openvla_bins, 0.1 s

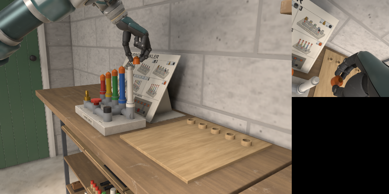R -35 -135 830, 1 98 22, 94 -8 32, 18, tips 15 31 124, 23 64 125, 6 64 125, -10 42 56, -22 42 51. Base. Camera 322, 0 -97 -23

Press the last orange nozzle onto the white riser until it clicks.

123 128 135 129 124 129 9 128 128 128 128 128 128 128 128 128 128 128 128 128 128 128 128 128 128
